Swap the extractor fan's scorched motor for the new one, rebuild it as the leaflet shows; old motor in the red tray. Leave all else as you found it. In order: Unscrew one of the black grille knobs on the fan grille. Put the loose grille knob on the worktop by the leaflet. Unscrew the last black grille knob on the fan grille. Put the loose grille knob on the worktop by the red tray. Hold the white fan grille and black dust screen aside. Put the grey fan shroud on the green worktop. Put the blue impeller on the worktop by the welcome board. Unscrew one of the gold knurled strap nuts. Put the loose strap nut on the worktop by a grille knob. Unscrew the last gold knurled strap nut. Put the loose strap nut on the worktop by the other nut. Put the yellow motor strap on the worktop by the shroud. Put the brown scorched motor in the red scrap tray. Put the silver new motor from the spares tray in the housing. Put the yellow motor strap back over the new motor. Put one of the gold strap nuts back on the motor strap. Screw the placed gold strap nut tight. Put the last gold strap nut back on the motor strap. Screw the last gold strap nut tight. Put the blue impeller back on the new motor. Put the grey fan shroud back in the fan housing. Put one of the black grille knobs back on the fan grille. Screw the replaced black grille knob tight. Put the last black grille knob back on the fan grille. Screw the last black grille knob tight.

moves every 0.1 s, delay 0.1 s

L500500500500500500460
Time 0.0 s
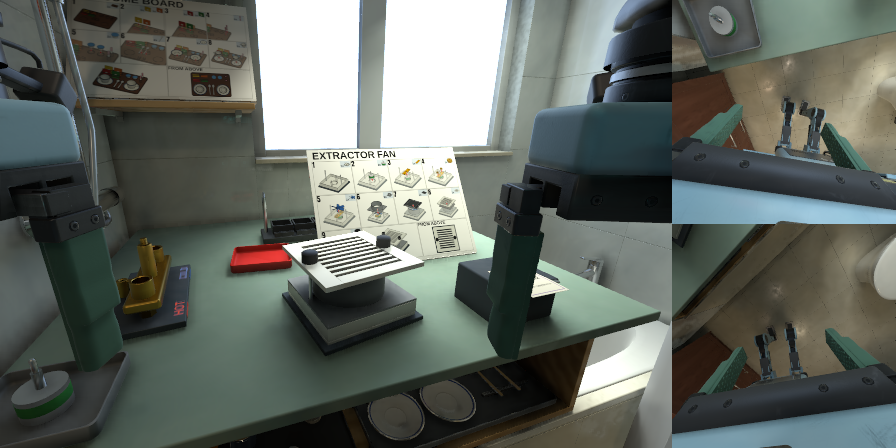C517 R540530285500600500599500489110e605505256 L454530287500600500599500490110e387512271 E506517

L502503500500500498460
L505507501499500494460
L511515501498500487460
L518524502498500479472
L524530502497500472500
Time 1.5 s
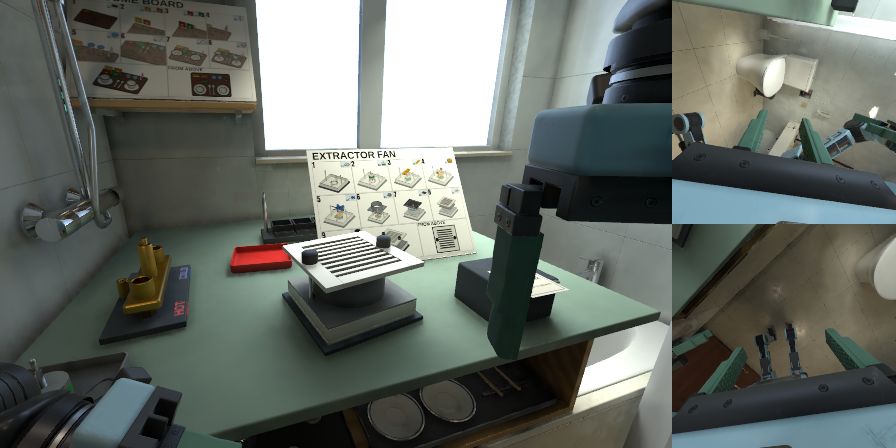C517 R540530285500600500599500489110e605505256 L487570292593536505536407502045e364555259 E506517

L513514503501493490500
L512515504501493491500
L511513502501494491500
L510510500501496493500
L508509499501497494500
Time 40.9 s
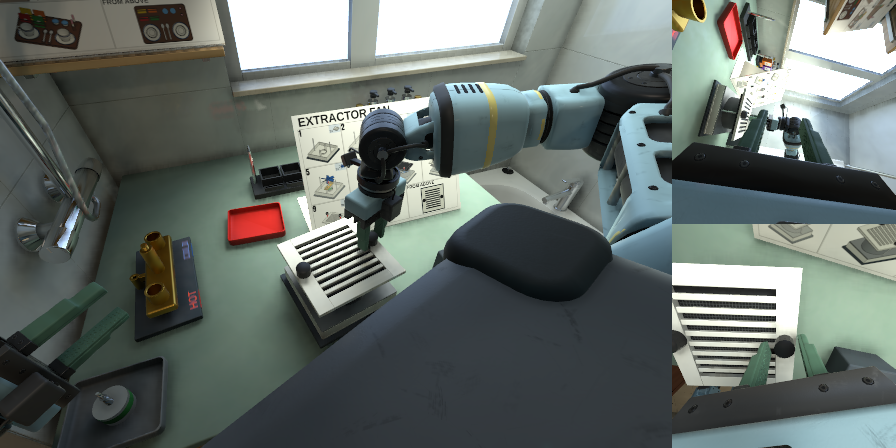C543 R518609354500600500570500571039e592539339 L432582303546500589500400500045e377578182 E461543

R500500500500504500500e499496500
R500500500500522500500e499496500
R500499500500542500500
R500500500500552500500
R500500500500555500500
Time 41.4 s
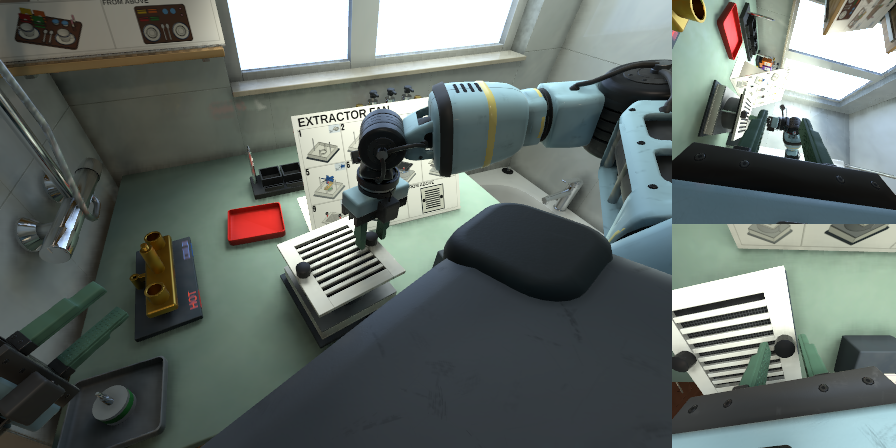C543 R517609354500600500589500546039e591538339 L431582303546500589500400500045e377578182 E461543

R500501500500555500500e499498500
R500500500500554500500
R500499500500554500500
R501501500499554500500
R500500501500554500500e500498500
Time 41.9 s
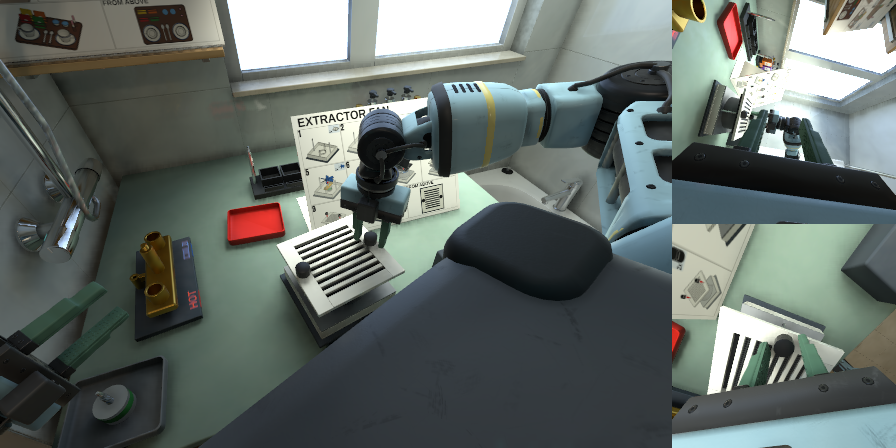C543 R517610355500600500586500449039e591539339 L431582303546500589500400500045e376577183 E461543

R500500500500554500500
R499500500500553500500
R500501500500554500500
R500500500500554499500e498498501
R500499500500554500500
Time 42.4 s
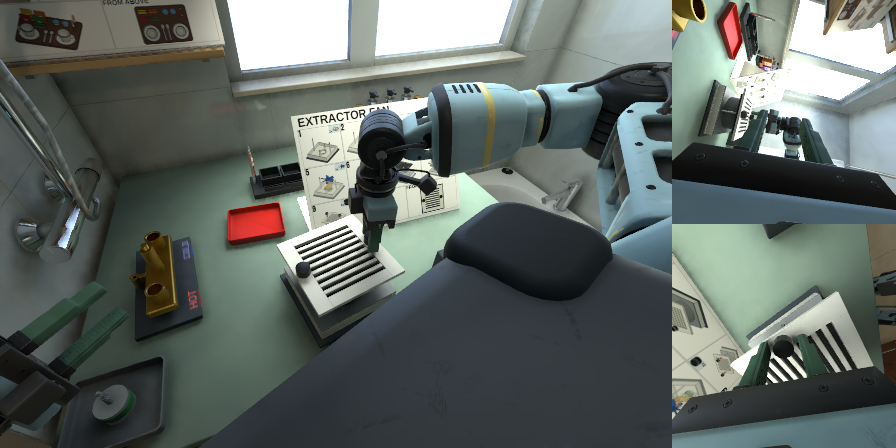C543 R517610355500600500503500400039e591539339 L431582303546500589500400500045e376577183 E461543

R500499500500554500500
R501500500500554500500e499499500
R500501500500555499500
R500500500500554500500
R500500500500554500500
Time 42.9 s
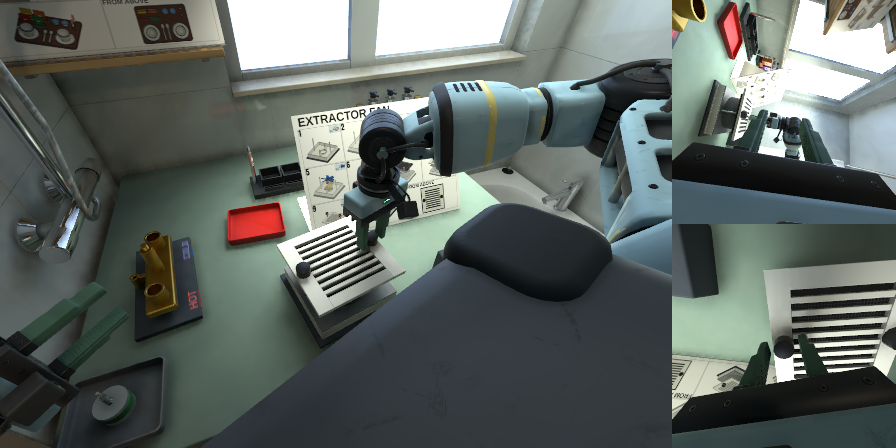C543 R518609354500600500417500444039e591538339 L432582303546500589500400500045e377578182 E461543

R500500500500554500500e499498500
R500500500500554499500
R500500500500554499500
R500501500500555500500
R500500500500554500500e500498500
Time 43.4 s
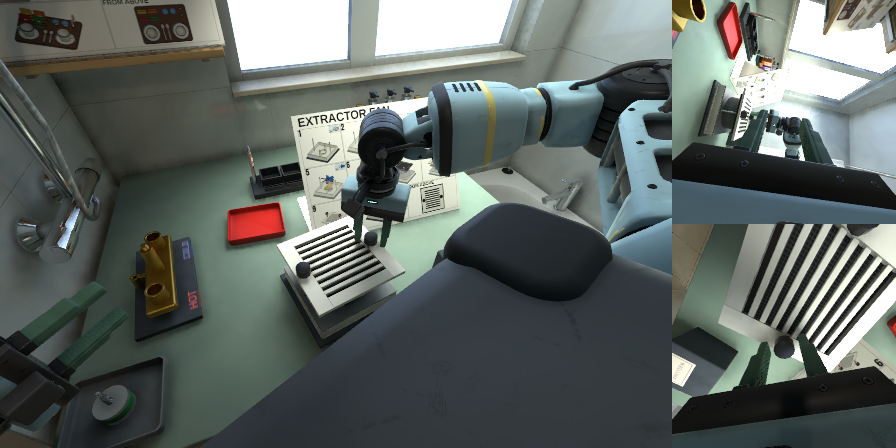C543 R517609354500600500408500540039e591538339 L431582303546500589500400500045e377578182 E461543

R500500500500554500500
R500499500500550500500
R500500500500531500500
R500500500500512500500
hold
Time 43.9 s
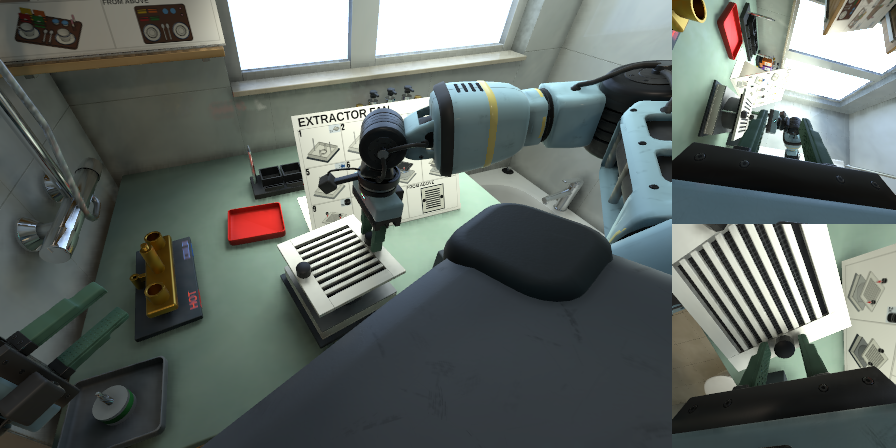C543 R518609354499600500472500596039e592538339 L431582303546500589500400500045e377578182 E461543

R500500500500500500460
hold
hold
hold
R500500499500498500500
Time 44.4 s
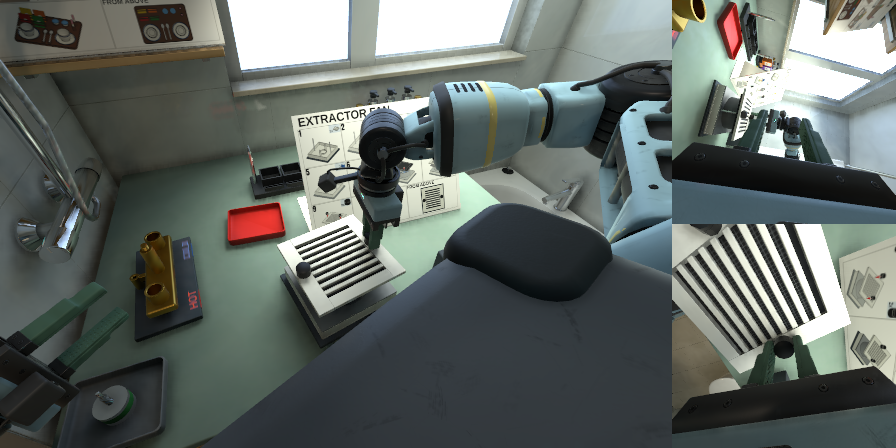C543 R518609354499600500474500597026e592538339 L431582303546500589500400500045e377578182 E461543

R500498499500491500500
R500497500500482500500
R500496500500468500500e499496500
R500496500500455500500e499496500
R500496500500449500500e499498500
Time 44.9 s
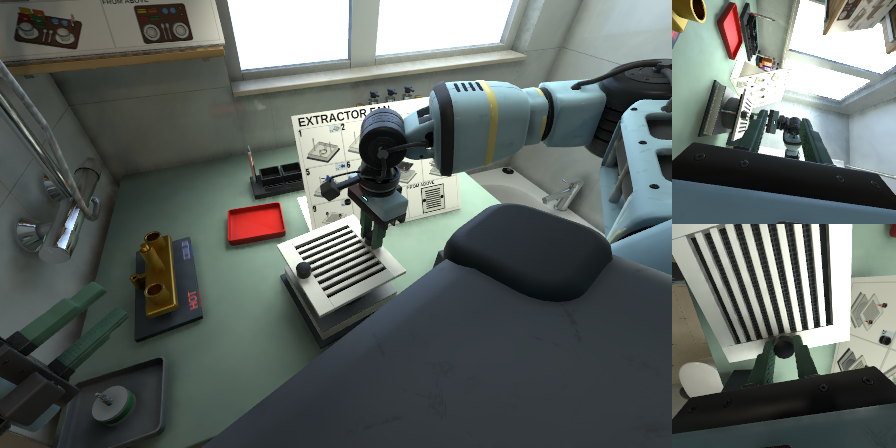C543 R518609354500600500441500581026e592538339 L432582303546500589500400500045e377578182 E461543

R500496500500448500500e500499500
R500496500500448500500e500499500 Le500499500
R500496500500448500500e502500499
R500496500500448500500e502499499
R500496500500448500500e500498500
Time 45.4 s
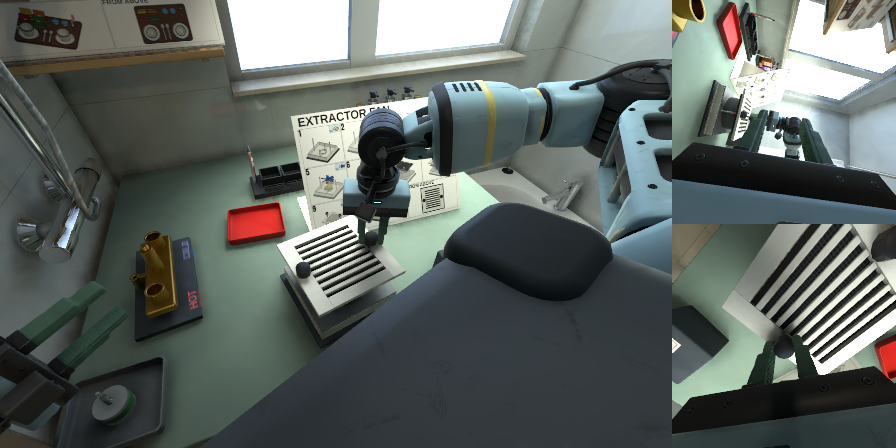C543 R517609354500600500400500497026e591538339 L431582303546500589500400500045e376577182 E461543

R500496500500448500500e501499500
R500496500500448501500e501500499
R500497500500448501500e501499499
R499497500500448500500
R499497500500448500500
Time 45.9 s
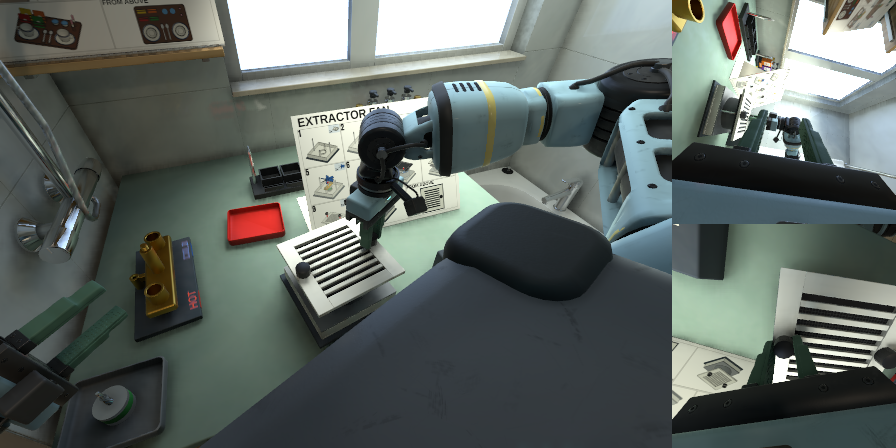C543 R518609354500600500446500416026e591538339 L431582303546500589500400500045e376577182 E461543

R499497500500448501500
R499497499500448501500
R499497499500448500500e500497500
R499497499499448500500
R499497499499448500500
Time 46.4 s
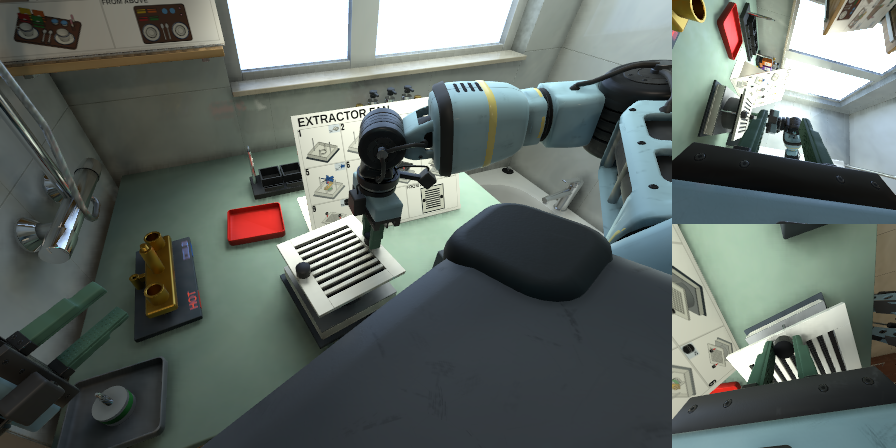C543 R518609354500600500538500408026e591538339 L432582303546500589500400500045e377578182 E461543

R499497499500448500500
R499497499499448500500e500498500
R499497499499448500500
R500497499500447500500
R500497499500448500500e501499499
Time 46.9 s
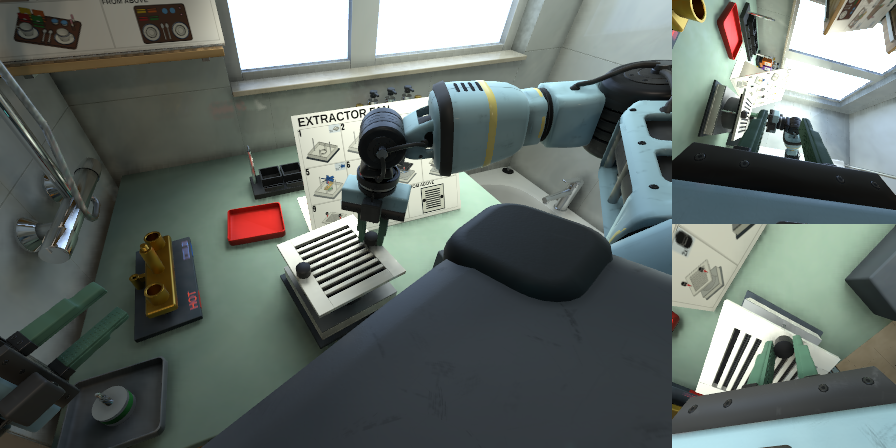C543 R518609354500600500598500479026e591538339 L432582303546500589500400500045e377578182 E461543

R500500499499448500500
R500501499499448500500
R500502499499452500500
R500500499500469500500
Re500497500
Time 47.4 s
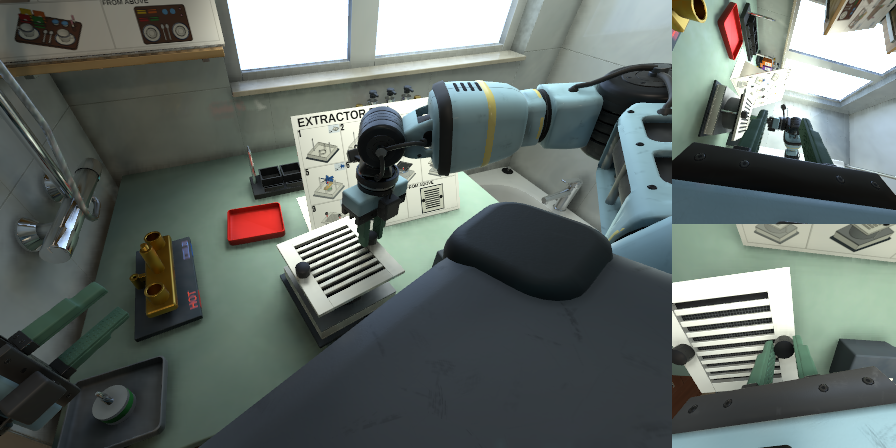C543 R517609355500600500576500565026e591539339 L431582303546500589500400500045e376577183 E461543

hold
hold
R500494500
R501487501500503500500
R507480505500515500500
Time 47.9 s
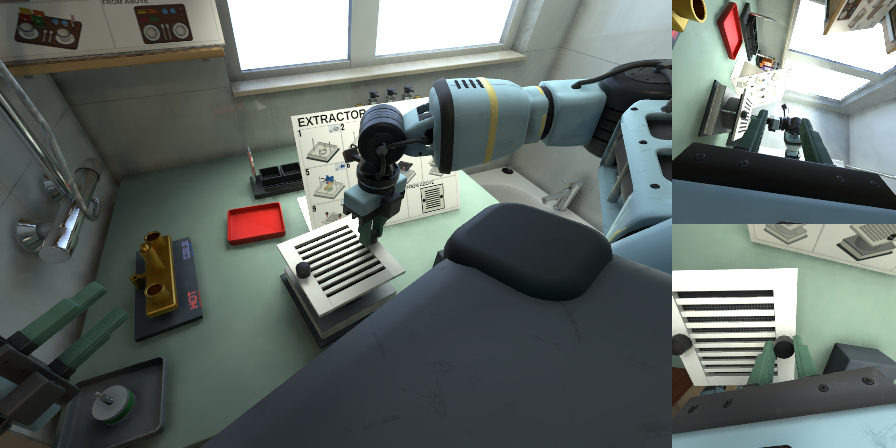C543 R517607355500600500574500567026e591538339 L431582303546500589500400500045e376578182 E461543

R515477512500529500500
R526484523500537500500
R535494530500539500500
R541500534500539499500
R541500534500539499500
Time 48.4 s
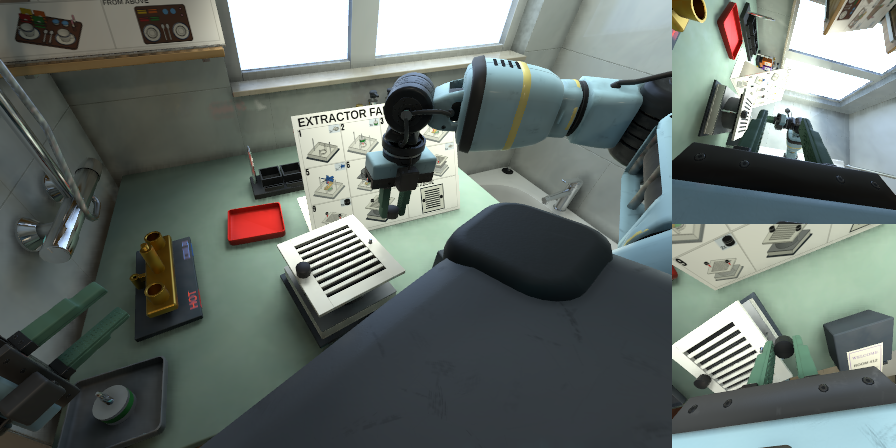C543 R530600365499600500599501515026e599540334 L431582303546500589500400500045e376578182 E461543

R540500534500539500500
R540502534501540500500
R539506533501542499500
R536512531500544499500
R529524524500545499500
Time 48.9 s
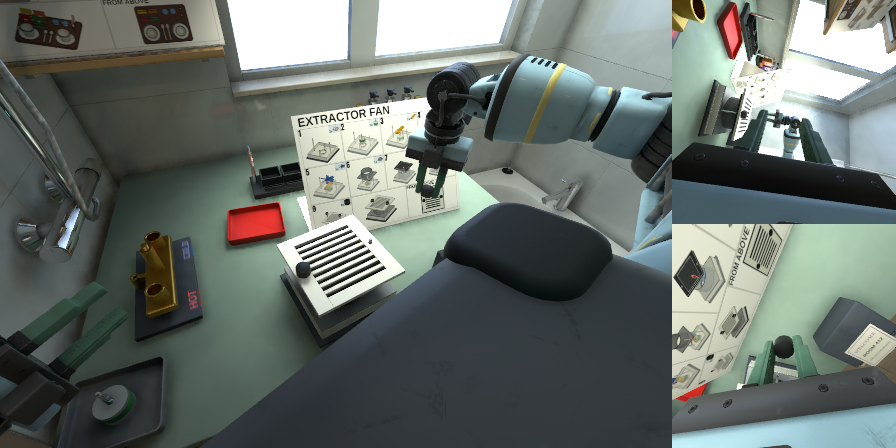C543 R551601383500600500582500443026e606544329 L431582303546500589500400500045e376578182 E461543

R520535517501546499500e499501502
R512544510501545499500
R505547505501541500500
R502549501501536500500
R499546500501530500500
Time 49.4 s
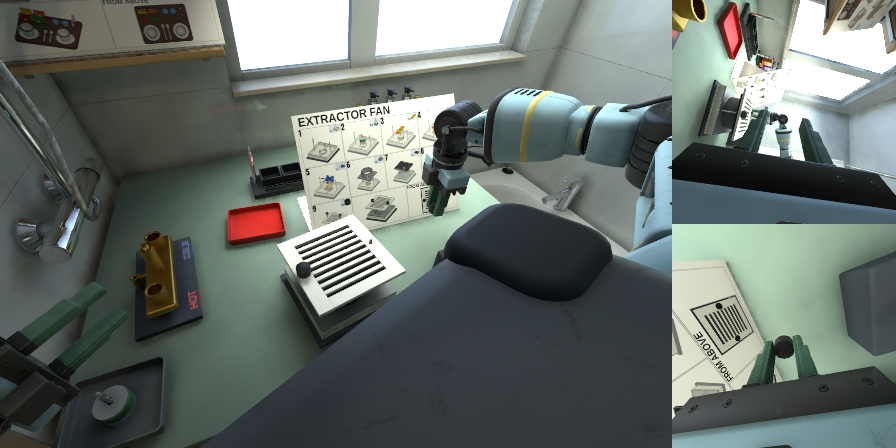C543 R560622390500600499515499401026e604545331 L431582303546500589500400500045e377578182 E461543

R499535499500518501500
R499524499e496507502
R500516499e498507501
R500511500
R500505500
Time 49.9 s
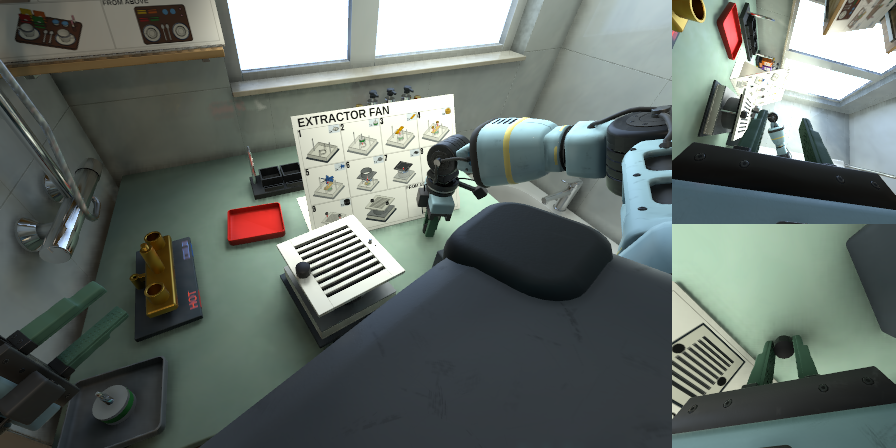C543 R559638390499600499493499400026e600549334 L431582303546500589500400500045e376577182 E461543

R500503500
R500503500500500500500
hold
hold
R500503500500500500514
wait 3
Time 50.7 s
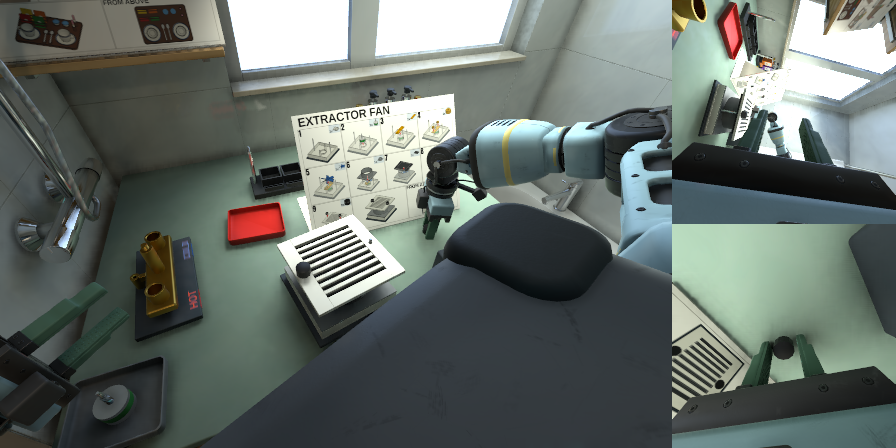C543 R559638390500600500492500400039e600549334 L431582303546500589500400500045e376578183 E461543

R500500501
R500495501
R500487501500501500500
R500474500500509500500
R499463499500518500500
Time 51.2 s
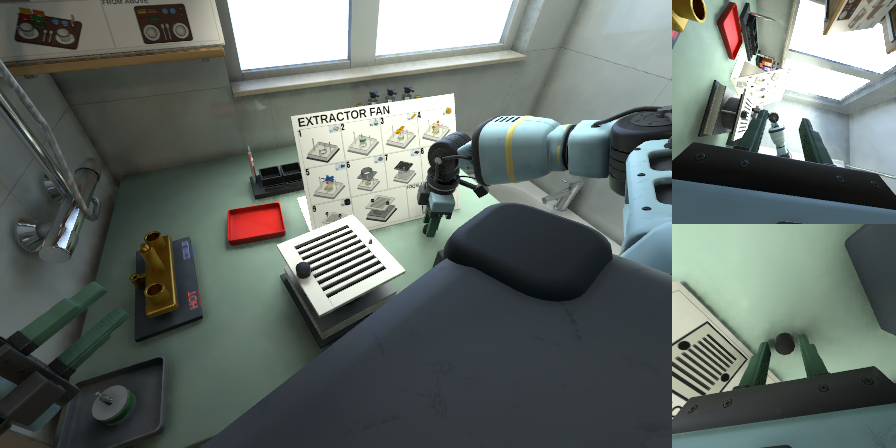C543 R559635390500600500490500400040e601548333 L431582303546500589500400500045e376578182 E461543

R495454496500526500500
R490453492500532499500
R479458486500536499500
R470468479499536500500
R462479473499534500500
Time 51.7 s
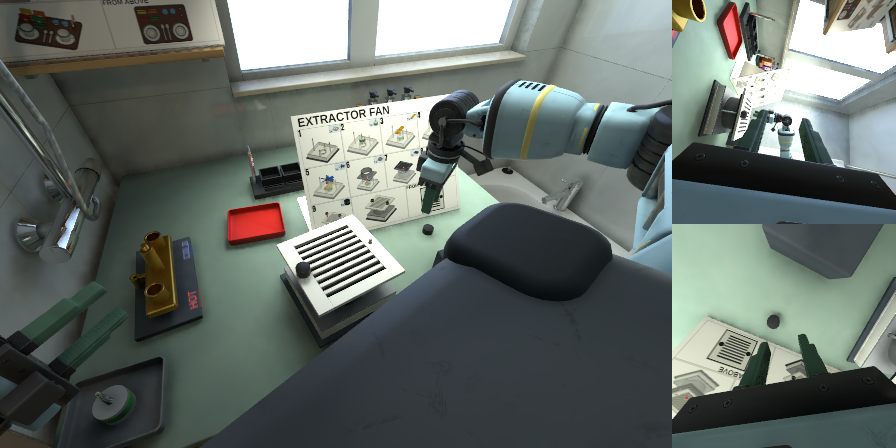C543 R553612385500600501440500420040e606546330 L431582303546500589500400500045e376578182 E461543

R459488470500532500500
R458492469500530500500e487493510
R458494469499530500500e484491512
R457494469499530500500e481491513
R458494469500529500500e478492514
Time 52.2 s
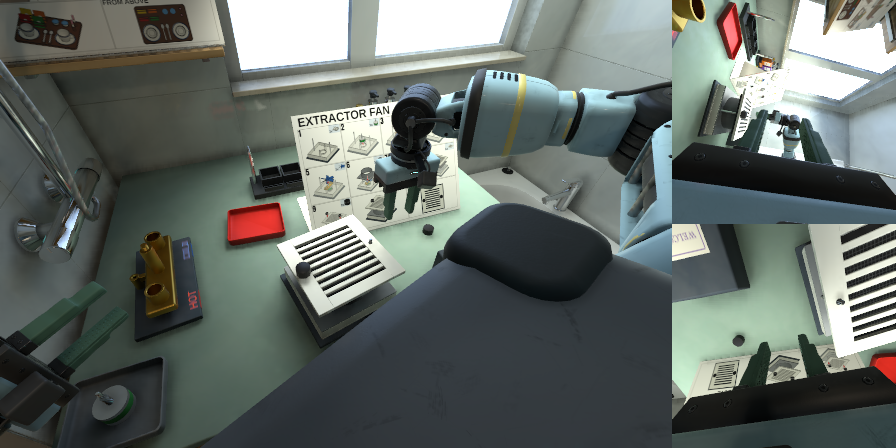C543 R531606369500600500406500467040e600542334 L432582303546500589500400500045e377578182 E461543

R458493470500529501500e475490514
R458495469499530500500
R458493469500529500500
R457494469500529500500
R458495469499529500500
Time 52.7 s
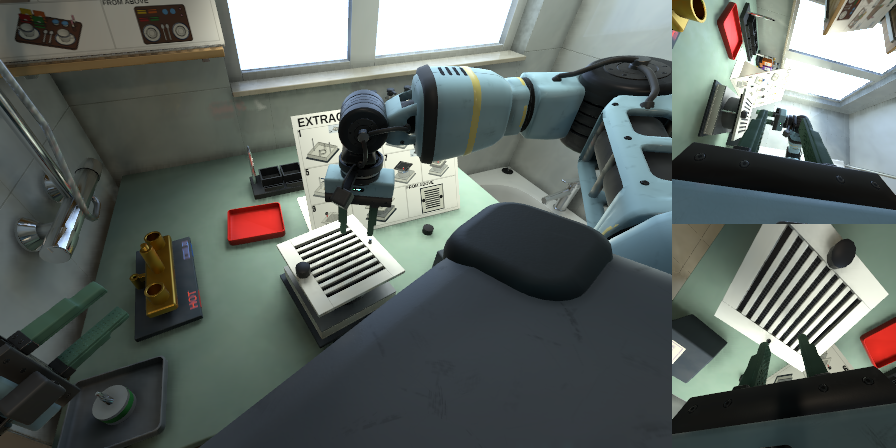C543 R508602353500600501402500520040e586538342 L431582303546500589500400500045e376577183 E461543

R458494469499529501500e460488511
R462494472500527501500e461487508
R466494476500524500500
R476497483500517500500
R486498490500510500500
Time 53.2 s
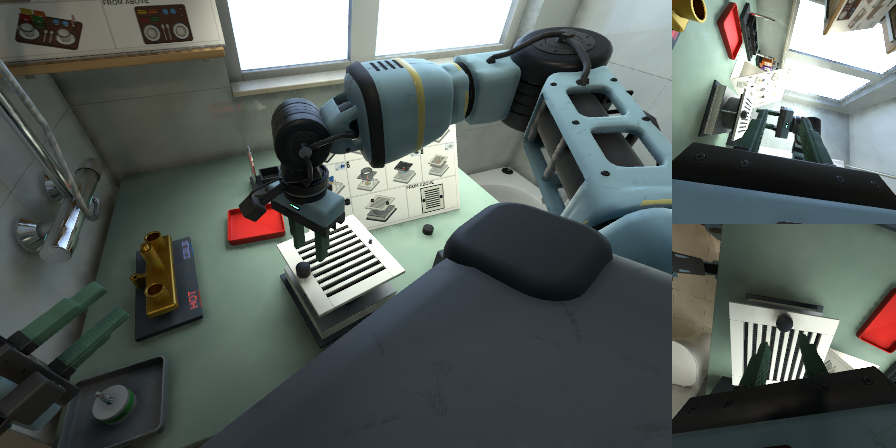C543 R488599338500600500422500563040e565532347 L431582303546500589500400500045e376577183 E461543

R494499495500505500500
hold
hold
hold
R499506499499503501500
R499513498500505501500
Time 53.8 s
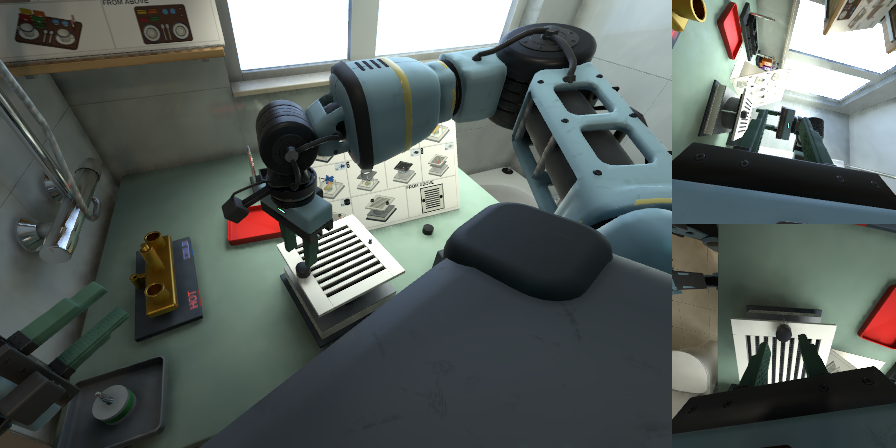C543 R485599336500600500427500568040e560531348 L431582303546500589500400500045e376577183 E461543

R500520499500504500500
R499523499
R499519500
R500512500
R500506500
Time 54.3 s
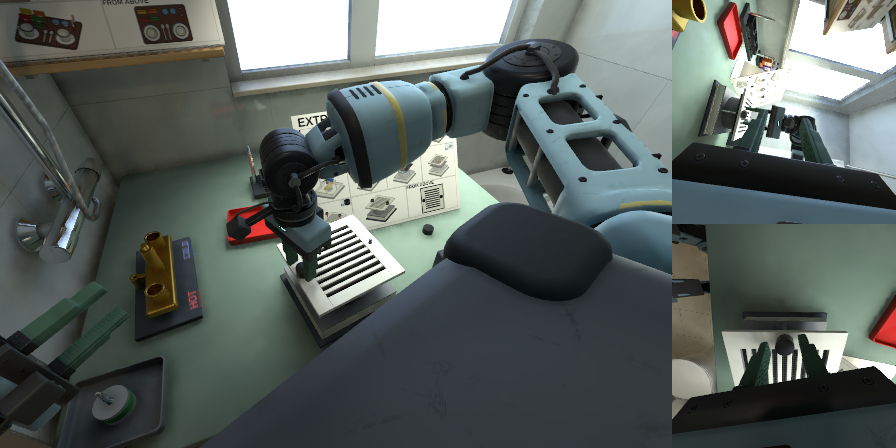C543 R485608335500600500430500572040e559536349 L431582303546500589500400500045e376577182 E461543

R500503500
R500501500
hold
R500500500500500500460
hold
